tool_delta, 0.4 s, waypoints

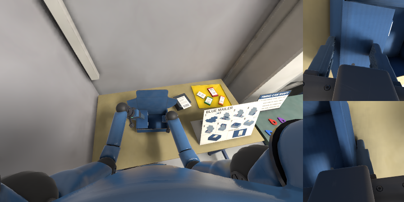R 128 878 404, 0 95 32, 100 0 3, 13. L -95 813 394, 37 92 17, 93 -36 -4, 60. Base. Head -6 56. Camera 1759, 0 83 56, 100 0 0

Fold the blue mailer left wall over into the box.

R501499501500502500494 L498496518521500500501 B500500500 E501500
